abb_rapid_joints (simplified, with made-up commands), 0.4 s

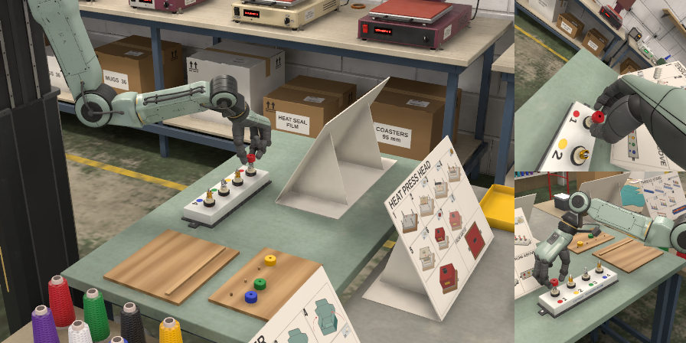R joints -29 9 95 31 -83 -57, 453 336 99, 1 0 -100, 5 100 0, 31, tips 19 31 148, 31 81 150, 8 81 150, -13 48 79. Torso joints 836. Base. Camera 1587 -1248 988, -52 74 -43, 82 57 -2
MoveAbsJ [-29.0,8.7,95.1,30.7,-83.0,-56.7], v10, fine, tool0;
g_MoveTo 30.7;
Set_thumb [19.3,31.3,148.2];
Set_index [30.9,80.7,150.1];
Set_middle [7.8,81.5,149.9];
Set_ring [-13.2,48.2,79.3];
Set_torso [836.1];
Set_base [0.0,0.0,0.0];

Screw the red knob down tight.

MoveAbsJ [-28.4,21.4,77.0,37.3,-101.9,-91.9], v200, fine, tool0;
g_MoveTo 30.8;
Set_thumb [19.5,31.1,148.2];
Set_middle [7.7,81.5,149.3];
Set_ring [-13.2,48.2,79.4];
Set_base [0.1,0.0,0.0];
